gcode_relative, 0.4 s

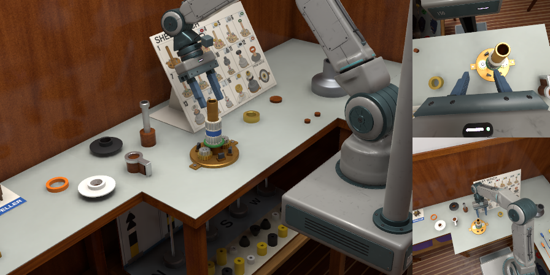R 488 96 137, -51 2 -86, 2 100 1, 53. Base. Camera -462 1132 806, 60 -64 -49, -74 -67 -4

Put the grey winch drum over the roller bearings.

G91 G1 X7.9 Y-91.1 Z4.9 A0.0 B-2.5 C4.8 S64.0
